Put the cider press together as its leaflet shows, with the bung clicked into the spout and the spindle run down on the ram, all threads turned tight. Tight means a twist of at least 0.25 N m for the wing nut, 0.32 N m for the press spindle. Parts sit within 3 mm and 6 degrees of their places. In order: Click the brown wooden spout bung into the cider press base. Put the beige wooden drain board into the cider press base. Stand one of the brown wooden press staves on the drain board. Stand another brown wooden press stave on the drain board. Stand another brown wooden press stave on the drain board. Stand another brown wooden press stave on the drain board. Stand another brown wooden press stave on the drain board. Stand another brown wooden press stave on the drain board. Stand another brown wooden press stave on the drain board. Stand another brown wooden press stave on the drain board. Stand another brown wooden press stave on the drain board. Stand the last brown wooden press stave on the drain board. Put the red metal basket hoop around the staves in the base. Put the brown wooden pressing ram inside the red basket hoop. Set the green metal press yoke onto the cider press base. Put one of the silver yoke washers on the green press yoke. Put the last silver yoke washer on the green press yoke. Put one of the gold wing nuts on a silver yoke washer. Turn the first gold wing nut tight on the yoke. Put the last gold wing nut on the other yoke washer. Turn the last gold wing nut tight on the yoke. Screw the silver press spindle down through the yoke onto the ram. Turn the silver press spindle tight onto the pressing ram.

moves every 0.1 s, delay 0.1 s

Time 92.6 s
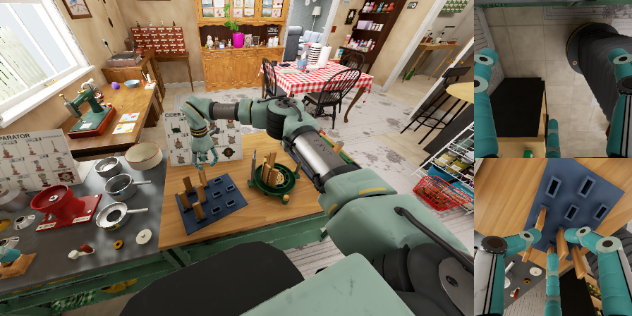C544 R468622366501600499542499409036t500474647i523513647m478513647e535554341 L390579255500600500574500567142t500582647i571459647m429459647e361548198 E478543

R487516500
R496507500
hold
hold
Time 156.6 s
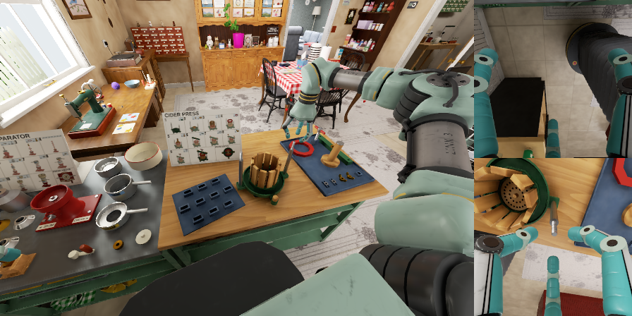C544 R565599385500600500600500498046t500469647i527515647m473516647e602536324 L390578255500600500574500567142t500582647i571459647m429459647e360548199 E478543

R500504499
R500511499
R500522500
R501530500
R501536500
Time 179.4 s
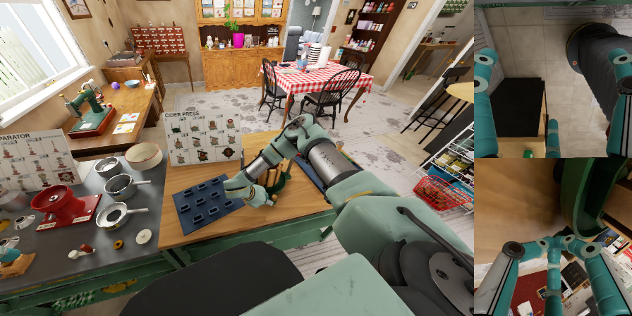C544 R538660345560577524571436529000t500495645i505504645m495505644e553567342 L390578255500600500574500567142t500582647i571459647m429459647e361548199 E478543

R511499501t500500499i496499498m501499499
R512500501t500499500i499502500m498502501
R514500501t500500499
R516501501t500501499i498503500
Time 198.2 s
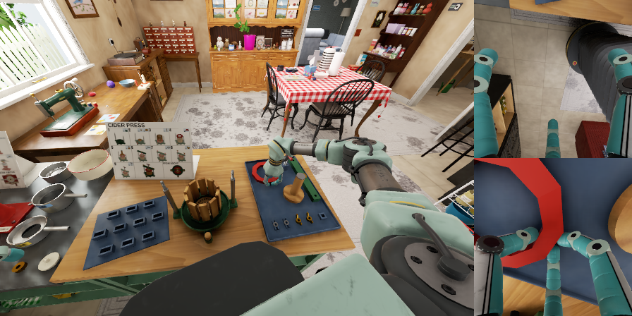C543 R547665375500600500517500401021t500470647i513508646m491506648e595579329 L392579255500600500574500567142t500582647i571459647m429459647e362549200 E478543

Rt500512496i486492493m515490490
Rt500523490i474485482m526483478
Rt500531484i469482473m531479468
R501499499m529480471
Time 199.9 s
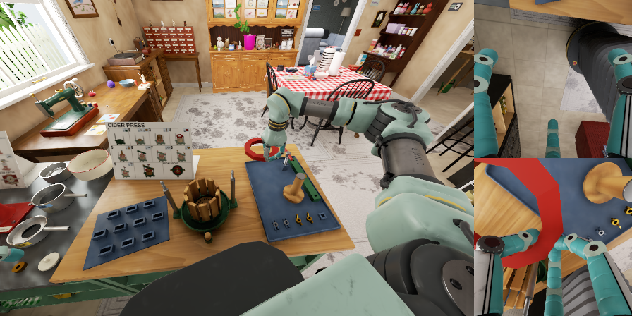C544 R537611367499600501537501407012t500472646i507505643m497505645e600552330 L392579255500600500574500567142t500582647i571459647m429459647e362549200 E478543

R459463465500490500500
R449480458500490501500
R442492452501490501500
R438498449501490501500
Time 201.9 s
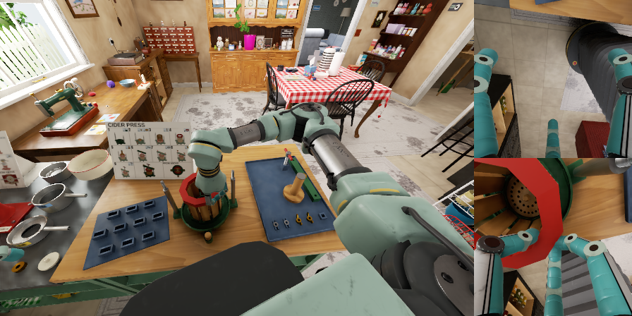C543 R483623325498600502574502433012t500472646i507505643m497505645e554559342 L392579255500600500574500567142t500582647i571459647m429459647e363549200 E478543

hold
R502502499502501501500
R502505498502503502500
R502509498502503502500
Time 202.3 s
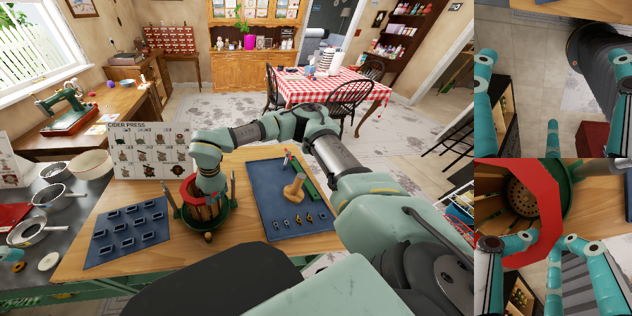C544 R483623325498600502574503432012t500472646i507505643m497505645e554559342 L392579255500600500574500567142t500582647i571459647m429459647e363549200 E478543

R502511498502503501500
R501512498501502501500
R501512499
R501511499
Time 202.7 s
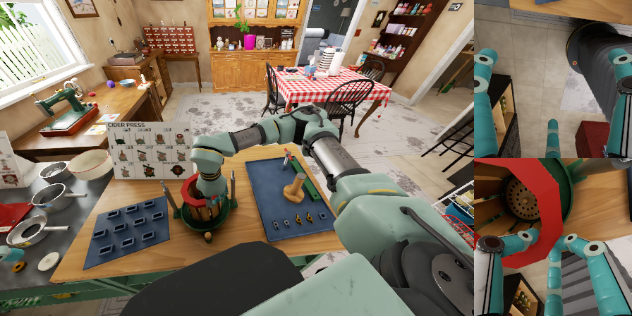C544 R483627325497600504571505430012t500472646i507505643m497505645e554561342 L392579255500600500574500567142t500582647i571459647m429459647e363549200 E478543

R502509500
R502506499
hold
hold
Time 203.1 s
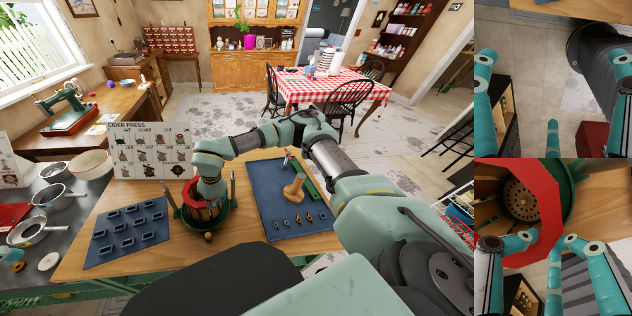C544 R483630325497600503571505430012t500472646i507505643m497505645e554564342 L392579255500600500574500567142t500582647i571459647m429459647e363549200 E478543

hold
Rt500516494i485491489m516489487
Rt500501500i499500500m501500500
Rt500499500i501501500m499501500
Rt500498500i502501500m498501500
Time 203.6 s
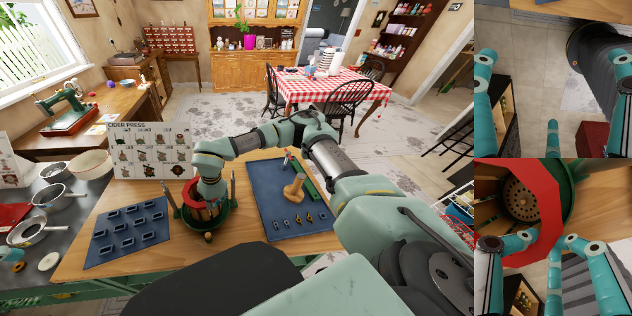C543 R483630325497600504571505430015t500471646i508506644m496506646e554564342 L392579255500600500574500567142t500582647i571459647m429459647e363549200 E478543

Rt500497499i503501499m497501499
Rt500492500i511506501m490505500
Rt500484500i521511502m471514500
Rt500489500i520510502m475512501
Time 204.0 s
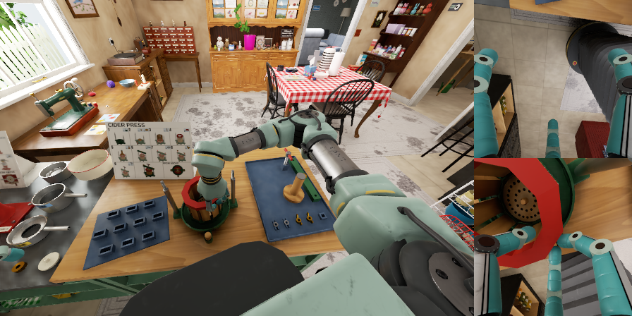C543 R483630325497600504571505430030t500464646i515510644m489510645e554564342 L392579255500600500574500567142t500582647i571459647m429459647e363549200 E478543

Rt500496500i514507501m484507500
Rt500503501m494502501
R501499500t500506501
R501495500t500505500
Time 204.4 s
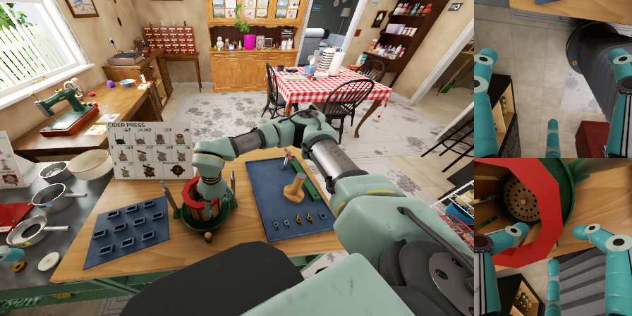C543 R483630325496600504571505430062t500458647i532518646m468519646e554564342 L392579255500600500574500567142t500582647i571459647m429459647e363549200 E478543

R504486499500501500500
R509476498500503500500
R519465496500506500500
R530457494499511500500
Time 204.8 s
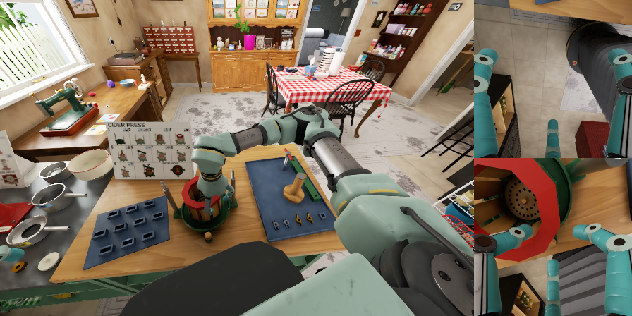C543 R485625325497600504570505428060t500462647i532519646m467519647e555561342 L392579255500600500574500567142t500582647i571459647m429459647e363549200 E478543

R541451493499515500500
R550450493499518500500
R557455497499520500500
R562465502498520499500
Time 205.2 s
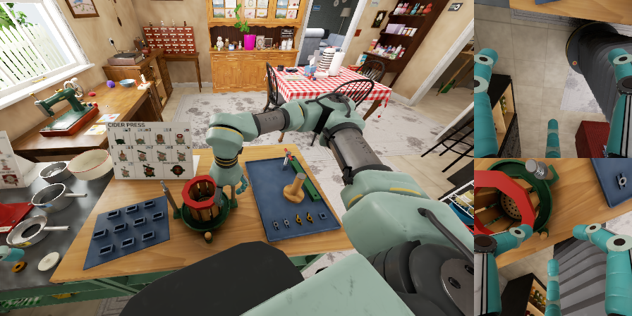C543 R498609323497600504557505418060t500462647i532519646m467519647e566552342 L392579255500600500574500567142t500582647i571459647m429459647e363549200 E478543

R567477510498521499500
R570488518498521499500
R571498524499521500500
R571507529499520500500
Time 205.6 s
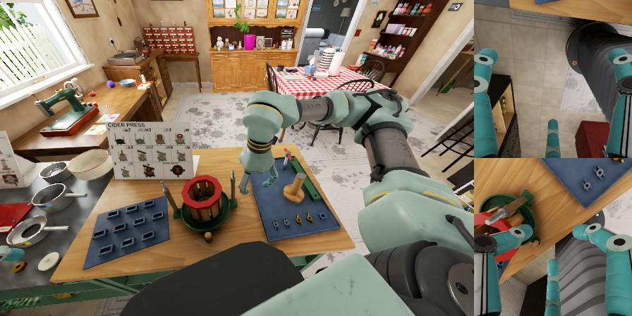C543 R519601326498600503536503407060t500462647i532519646m467519647e588548335 L392579255500600500574500567142t500582647i571459647m429459647e363549200 E478543

R568515532499520500500
R565523535499520499500
R563528537499521499500
R561531538499521499500
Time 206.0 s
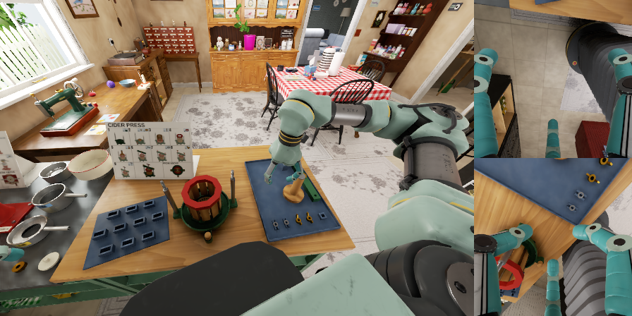C543 R541605337498600501513502401060t500462647i532519646m467519647e610551323 L392579255500600500574500567142t500582647i571459647m429459647e362549200 E478543

R561533539499521499500
R560533539500521499500
R557533536500519499500
R551532532500517500500
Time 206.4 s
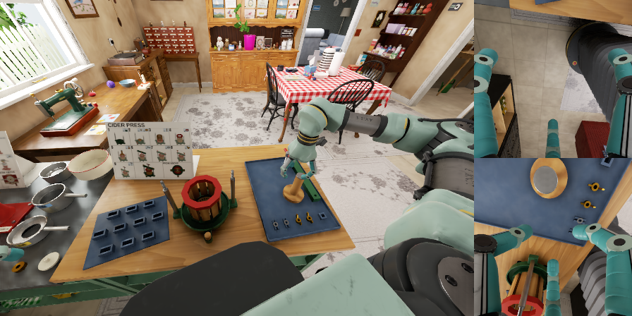C543 R560616350499600500488500401060t500462647i532519646m467519647e621556313 L392579255500600500574500567142t500582647i571459647m429459647e362549200 E478543

R540528524500513500500
R526522516500509500500
R514514508
R507508504501502499500
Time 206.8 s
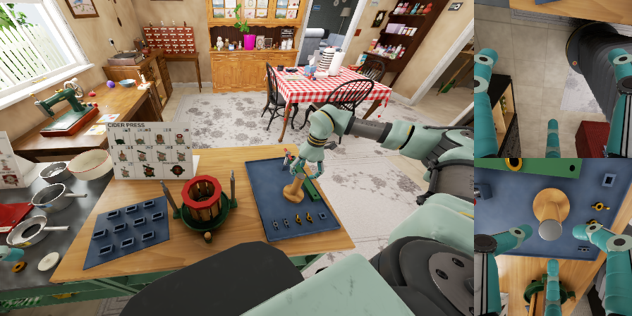C543 R573624358499600499474499403060t500462647i532519646m467519647e625559309 L392579255500600500574500567142t500582647i571459647m429459647e362549200 E478543

R503503501
hold
R501501499
hold
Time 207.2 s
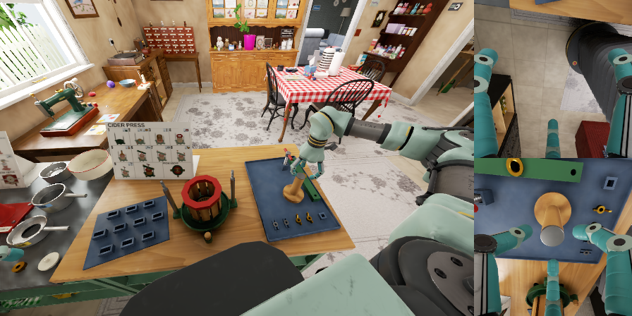C543 R574625359500600500473500404060t500462647i532519646m467519647e625559309 L392579255500600500574500567142t500582647i571459647m429459647e362549200 E478543

R501502499
R500505499
R500509499
R499516499
R500520500
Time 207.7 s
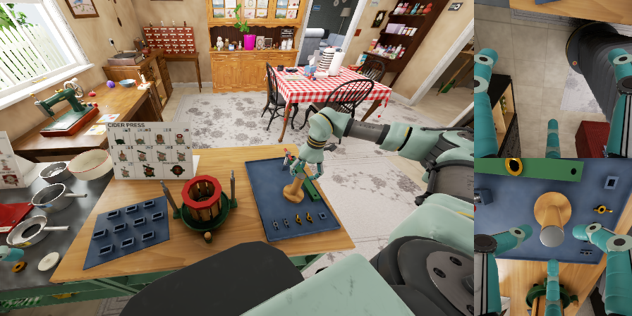C543 R573627359500600500473500404060t500462647i532519646m467519647e624560309 L392579255500600500574500567142t500582647i571459647m429459647e362549200 E478543

R500523500
R501522500
R501519499
R501514499
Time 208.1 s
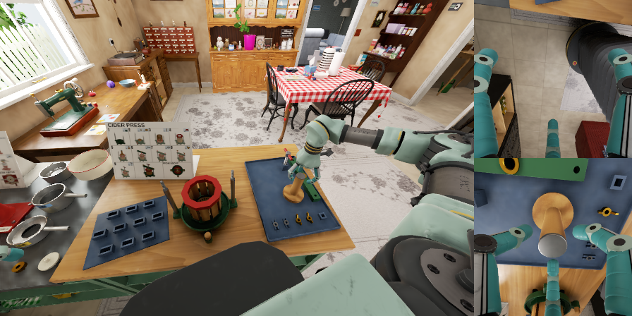C543 R573633359500600500473500404060t500462647i532519646m467519647e624562310 L392579255500600500574500567142t500582647i571459647m429459647e362549200 E478543

hold
hold
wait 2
Rt500508500i494496501m508495500
Rt500512500i490494501m511493500
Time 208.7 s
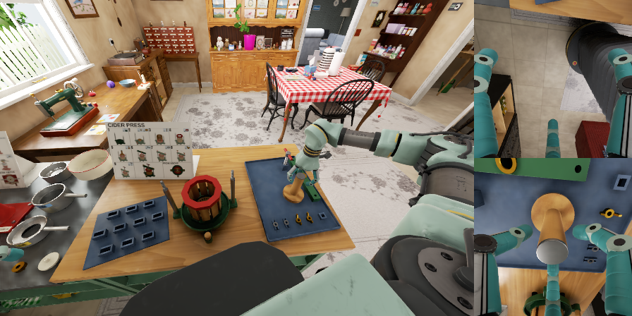C543 R573636359500600500473500404060t500462647i532519646m467519647e623563310 L392579255500600500574500567142t500582647i571459647m429459647e362549200 E478543

Rt500512500i490494500m511493499
Rt500511500i489494500
Rt500503499i495497498m505497498
Rt500506497i491495496m510495496
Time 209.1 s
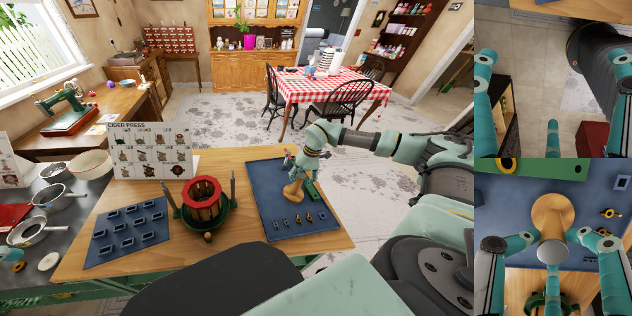C543 R573636359500600500473500404035t500474647i522513647m478512647e623563310 L392579255500600500574500567142t500582647i571459647m429459647e362549200 E478543

R501502499t500511495i486491492m515491493
Rt500512495m515492493
R501499499t500507497i491494496m509495496
R501495499
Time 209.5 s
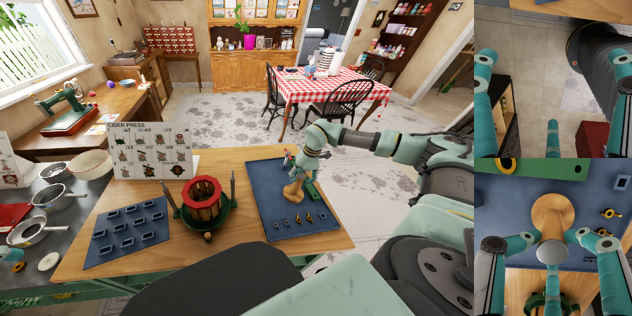C543 R573636359500600500473500404033t500475646i521512646m480511646e623563310 L392579255500600500574500567142t500582647i571459647m429459647e362549200 E478543

R496486496500499501500
R489476490500497501500t500508497i491495496
R478467482500494500500e494488508
R467460473500492500500t500509497m509494496e491484512
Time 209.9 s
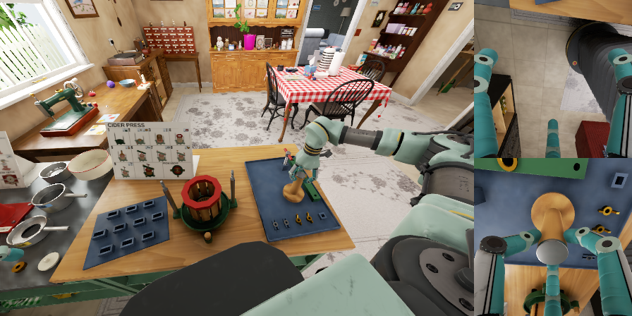C544 R571632357500600500474500403033t500474646i521512646m480511646e624562310 L391579255500600500574500567142t500582647i571459647m429459647e362549200 E478543

R458456467500490500500t500510496i488493494m511493495
R453455463500489500500t500511495i487492493m513492494
R451455461500489500500t500512495i486492493
R451455460499489500500m514492493
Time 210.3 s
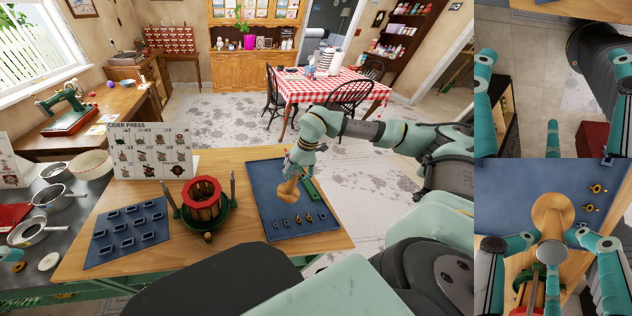C543 R558619348500600501484501401033t500475646i521512646m480511646e621557313 L391579255500600500574500567142t500582647i571459647m429459647e362549200 E478543

R451455460499488500500
R451455460499488500500
R450457461500488500500
R448460462499488500500
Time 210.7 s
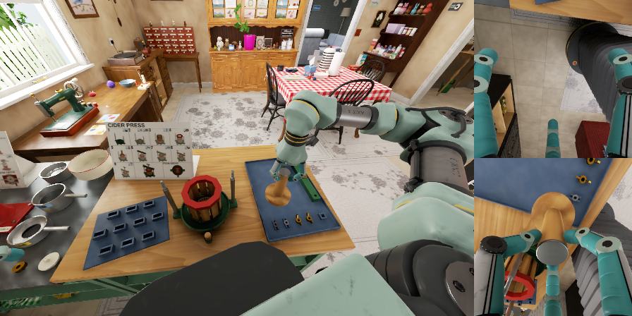C543 R541603335500600501498501400032t500475646i521512646m480511646e612551321 L392579255500600500574500567142t500582647i571459647m429459647e362549200 E478543

R444468466499488500500
R438477471499488500500i487491494
R433486477500489501500
R429493482500489501500
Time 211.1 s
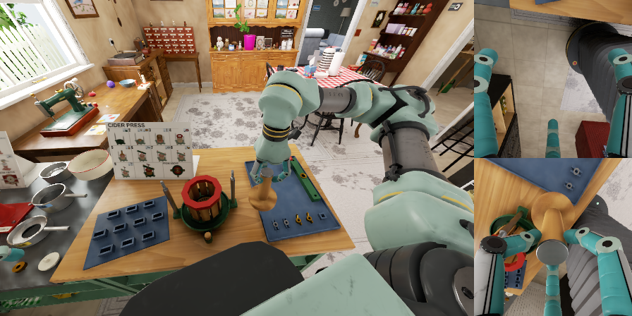C543 R523592324501600500511500401032t500475646i521512646m480511646e593544333 L392579255500600500574500567142t500582647i571459647m429459647e362549200 E478543

R428499490500489501500
R429502501499488501500
R432503516500488501500
R435504530500488501500
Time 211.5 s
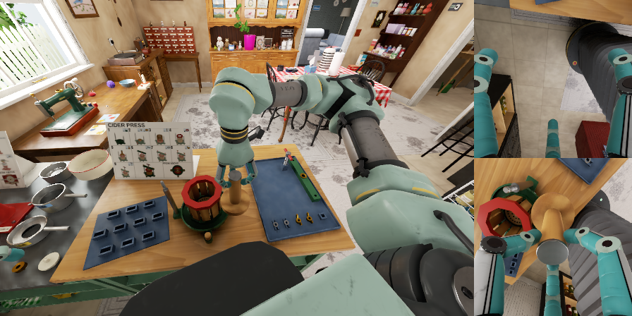C543 R499590320500600500524500403032t500475646i521512646m480511646e567542340 L392579255500600500574500567142t500582647i571459647m429459647e363549200 E478543

R441505538501489501500
R448507539500490501500i487491493m513491493
R460507533501492501500
R473507524501494501500
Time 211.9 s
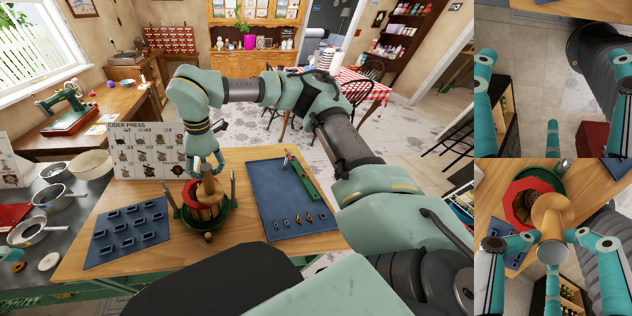C544 R478592331500600500536499407032t500475646i521512646m480511646e549540341 L392579255500600500574500567142t500582647i571459647m429459647e363549200 E478543

R486505514
R495503506
hold
hold
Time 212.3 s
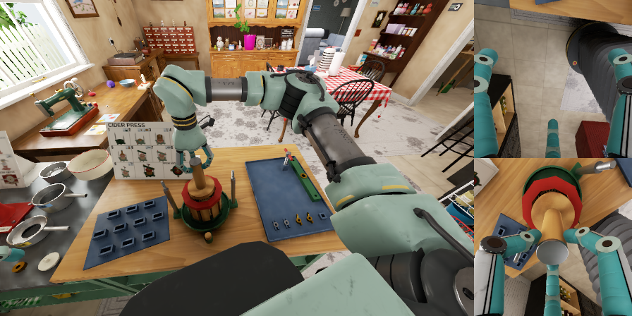C544 R470593337500600500541500409032t500475646i521511646m480511645e543540340 L392579255500600500574500567142t500582647i571459647m429459647e363549200 E478543

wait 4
Rm512491494
hold
hold
R502502500
R502505500
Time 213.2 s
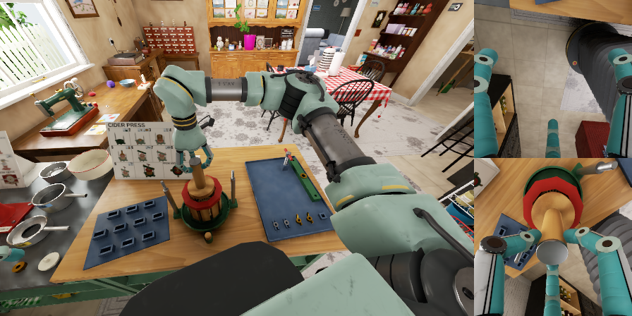C544 R470594337500600500541500409032t500475646i521511646m480511645e543540340 L392579255500600500574500567142t500582647i571459647m429459647e363549200 E478543

R502510500
R502515499
R502524499
R502532499
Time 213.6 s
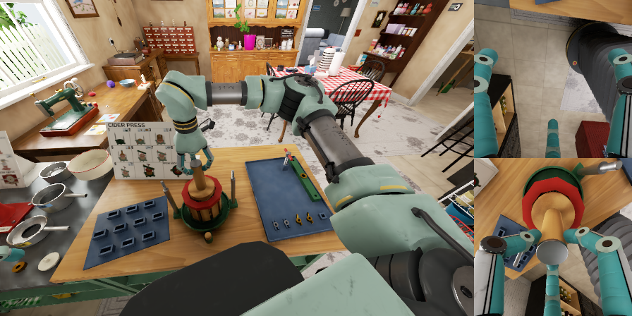C544 R470597338500600500541500409032t500475646i521511646m480511645e543542341 L392579255500600500574500567142t500582647i571459647m429459647e363549200 E478543

R502543499
R502549499
R502552499
R501549499
